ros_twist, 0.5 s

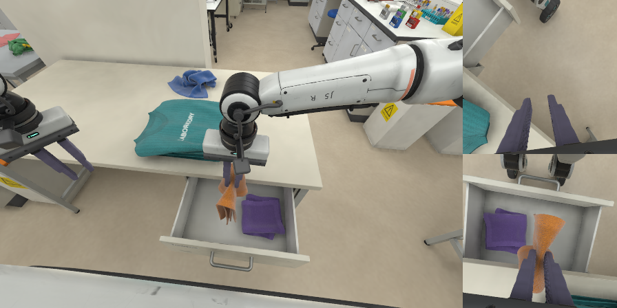R 386 29 941, 0 5 -100, 1 100 5, 15. L 368 433 962, 0 0 -100, -76 65 0, 28. Base. Head 6 52. Camera 145 7 1365, 62 6 -78, 10 -100 0

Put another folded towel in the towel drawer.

right_twist: {linear: {x: -0.016, y: 0.112, z: -0.057}, angular: {x: 0.19, y: 0.00, z: 0.00}}
right_gripper: {position: 0.009}
left_twist: {linear: {x: -0.001, y: 0.001, z: 0.001}, angular: {x: 0.00, y: 0.00, z: 0.00}}
left_gripper: {position: 0.028}
cmd_vel: {linear: {x: 0.000, y: 0.000}, angular: {z: 0.000}}
head: {pan: 0.00, tilt: 0.00}
